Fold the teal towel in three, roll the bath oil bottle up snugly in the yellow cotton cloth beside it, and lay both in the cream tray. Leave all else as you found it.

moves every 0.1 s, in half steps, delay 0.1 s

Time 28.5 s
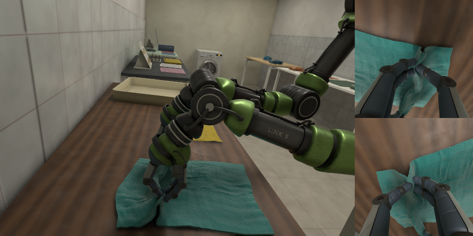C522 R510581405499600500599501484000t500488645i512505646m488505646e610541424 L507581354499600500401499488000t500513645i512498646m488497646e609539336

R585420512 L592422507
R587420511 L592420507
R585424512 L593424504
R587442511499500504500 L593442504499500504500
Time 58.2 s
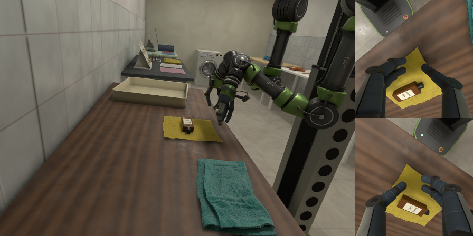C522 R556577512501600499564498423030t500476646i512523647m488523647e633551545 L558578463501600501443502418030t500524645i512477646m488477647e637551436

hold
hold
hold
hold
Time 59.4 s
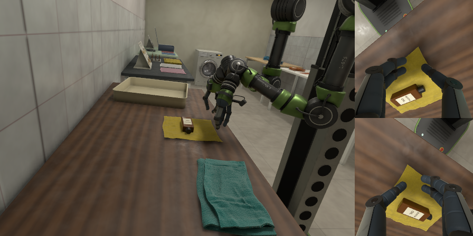C522 R555586512501600499564498423030t500476646i512523647m488523647e635551546 L557586464501600501444502417030t500524645i512477646m488477647e639551435

R498566501 L501564504
R500552500 L501550502
R500534500 L501534502
R503520501 L502520499
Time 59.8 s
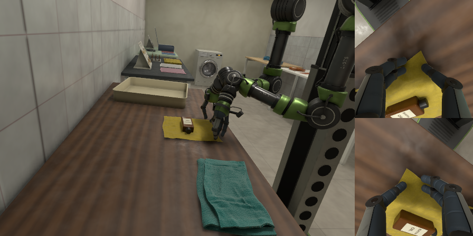C522 R554598512502600499564498423029t500476646i512523647m488523647e636551547 L557598465501600501445502417030t500524645i512477646m488477647e640551435

L502510499
R502508499500498500500
hold
hold
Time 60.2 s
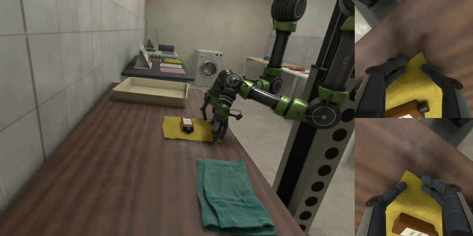C522 R554598512501600499565499424029t500477645i512523647m488523647e636551547 L557598465501600501445501417030t500524645i512477646m488477646e640551435

Rt500498501 Lt500500501
Rt500503501i500495500m500496500 L502506499502500499500t500497501i500504500m500504500
R502506499496500495500t500504500m500495500 L501506502505500496500t500496500
R499504498493500492500i500494500 L501506502509500495500t500496500i500505500m500505500
R499504498t500499500i500494500m500495500 L499504503t500501500i500505500m500505500
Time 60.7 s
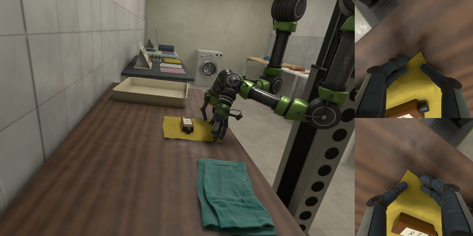C522 R554598512503600497565496424021t500480645i512518647m488519647e636551547 L557598465502600503445504417023t500521645i512481646m488481646e640551435

R499502496i500494500m500495500 L499504503505500496500i500505500m500505500
R501502496t500498501i500494500m500495500 L499504504i500505500m500505500
R500502494i500494500m500495500 L498504505i500505500m500505500
R498502494i500494500m500495500 L498504505i500505500m500505500
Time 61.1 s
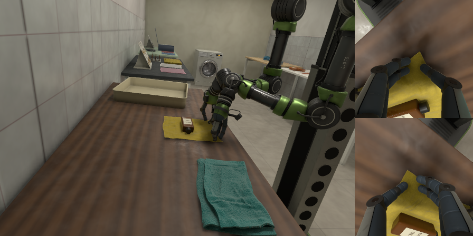C522 R554598512504600496564495424016t500479645i512511647m488513647e635551547 L557598465503600504445505417018t500522645i512487646m488487647e639551435

Ri500494500m500495500 L498504505i500505500m500505500
R498504494i500494500m500495500 L498504505i500505500m500505500
R498502494i500494500m500495500 L498504505i500505500m500505500
R498502494i500494500m500494500 L498504505i500505500m500505500
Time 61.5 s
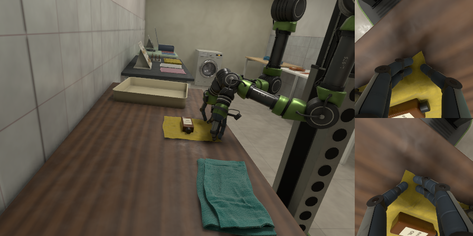C522 R553598511504600496564495424011t500479645i512505647m488508647e635551546 L556598466503600504445505417013t500522645i512492647m488491647e639551436

Ri500495500m500494500 L498504505i500505500m500505500
R499504496i500496499m500494499 Li500505500m500505500
R499504496t500501500m500498499 L499504504i500505500m500505500
R499502496t500506498i500494497m500496497 Lt500499500i500502499m500502499
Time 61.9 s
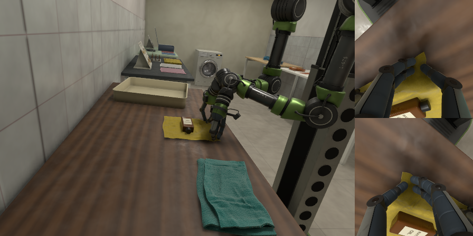C522 R553598511504600496564495424005t500480645i512500647m488502646e634551546 L555598467503600504445505417007t500522645i512498647m488497647e638551436

Rt500510497i500492496m500494497 Lt500494499i500504498m500505498
Rt500511497i500492496m500493497 L500504500t500489497i500507496m500507496
Lt500490497i500507496m500507496
Rm500496499 Lt500493498i500506497m500506497
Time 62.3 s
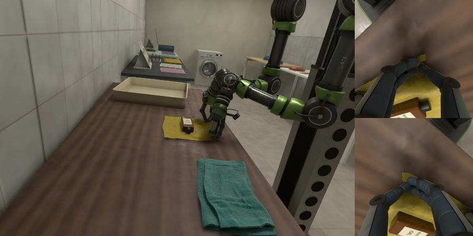C522 R552598510504600496565494424000t500487643i512495644m488497644e634551546 L555599467503600505445506417000t500515643i512502644m488502644e638551436

Rt500505498 Li500505498
R502500499
Rt500506498m500496498
Lt500494498
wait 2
R500494500 L502496499
R500490500 L500490500
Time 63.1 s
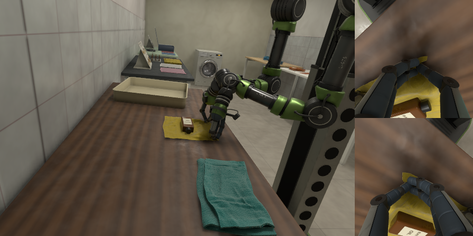C522 R553598510504600496565494424000t500488643i512496644m488497644e634551546 L555598467503600505445506417000t500515643i512502644m488503644e638551436

R497480499 L496480501i500505498
R496474499 L494472502m500505498
R496476499 L494474502
R496482499 L496480499
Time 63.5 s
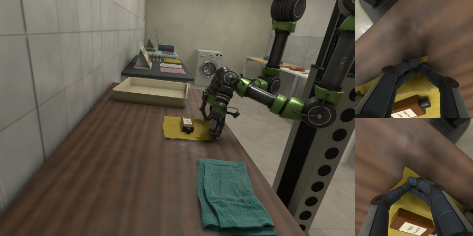C522 R552595510504600496565494424000t500488643i512496644m488497644e633551545 L554595467503600505445506417000t500515643i512503645m488503644e637551437

R497488499 L498488501
hold
Ri500499498m500499499
hold
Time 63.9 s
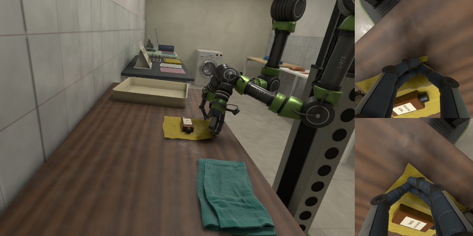C522 R551593510504600496565494424000t500489643i512496644m488497644e632551545 L554593467503600505445506417000t500515643i512503645m488503644e636551437

Rt500504498i500500498
R503498501t500499500i500507501m500507501 L502500499
R505498502t500491502i500519502m500518502 L504502499
R508496506501500502500t500487503 L506506498
R511496507503500503500i500520502m500520502 L506508498
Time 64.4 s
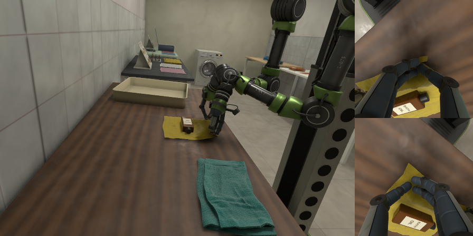C522 R552593510504600496565494424011t500482644i512511645m488510646e633551545 L554594467503600505445506417000t500515643i512503645m488503644e636551437

R513494506 L508510497
R513494506503500503500 L508510497
R513494508 L508510497
R511496507503500503500 L506510498
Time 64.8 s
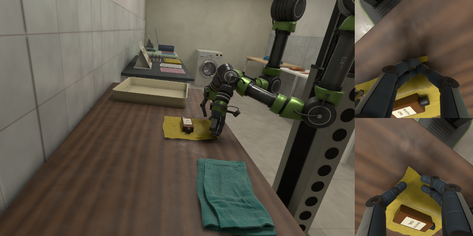C522 R553592512502600498565497424029t500476645i512523647m488523647e635551546 L555596466503600505445506417000t500515643i512503645m488503644e637551436

R508496506 L506508500
R506496504
hold
L502500499
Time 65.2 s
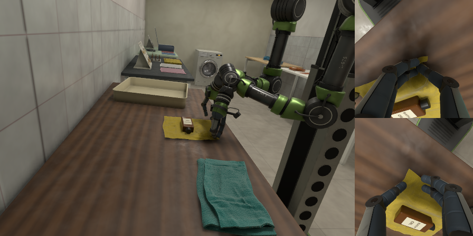C522 R554591513501600499565498424030t500476645i512523647m488523647e636551547 L556597466503600505445506417000t500515643i512503645m488503644e638551436

hold
R502500499
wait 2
R501504497 L502498499502500499500
R500510494 L502498499505500496500
R497520491 L501498497507500496500
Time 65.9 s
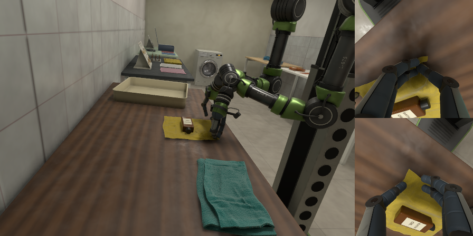C522 R554592512501600499565498424030t500476645i512523647m488523647e636551547 L556597466504600506445507417000t500515643i512503645m488503644e638551436

R496526489 L499498498507500496500
R497526492
R500524494 L502498499504500499500
R501518497
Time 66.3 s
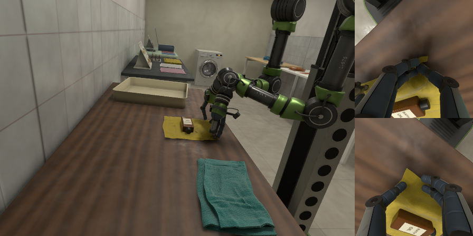C522 R553597511501600499565498424030t500476645i512523647m488523647e635551546 L555597466506599509445511417000t500515643i512503645m488503644e638551436

R502512499
hold
hold
R500504500495500498500t500504500i500495500m500495500
